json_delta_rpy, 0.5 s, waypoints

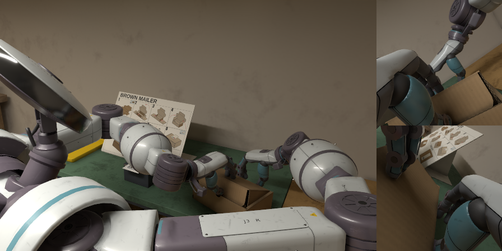R 811 -174 903, 5 23 -97, 21 95 24, 44, tips 21 26 153, 30 90 155, 6 90 155. L 667 -156 957, 59 -9 -80, -80 7 -60, 43, tips 21 -25 154, 30 -89 155, 5 -90 155. Base. Camera -109 -596 1470, 74 58 -34, 62 -78 3

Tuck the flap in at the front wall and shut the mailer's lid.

{"right": {"position": {"x": -0.1, "y": -0.5, "z": -0.3}, "rotation": {"roll": 0.0, "pitch": 0.0, "yaw": -0.1}, "thumb": {"thumb_x": 1.4, "thumb_y": 0.2, "thumb_z": 0.3}, "index": {"index_x": 0.5, "index_y": 0.3, "index_z": -0.3}, "middle": {"middle_x": 0.6, "middle_y": -1.0, "middle_z": -0.3}}, "left": {"position": {"x": -8.7, "y": -2.3, "z": -25.5}, "rotation": {"roll": 3.5, "pitch": 16.2, "yaw": 0.1}, "grip": 0.30, "thumb": {"thumb_x": -0.2, "thumb_y": -2.9, "thumb_z": -0.6}, "index": {"index_x": 0.0, "index_y": 1.3, "index_z": -0.2}, "middle": {"middle_x": 0.3, "middle_y": 2.4, "middle_z": -0.6}}, "base": {"forward": 0.1, "left": 0.5, "turn_left": 0.0}}
